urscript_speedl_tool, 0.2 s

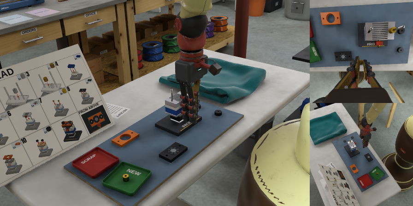R 81 528 905, 0 100 -1, 67 1 75, 11. Camera 631, -3 47 88, 100 6 0

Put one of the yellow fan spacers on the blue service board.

speedl(in_tool([-0.027, -0.006, 0.156, 0.00, 0.00, 0.00]), a=5)
rq_move(240)
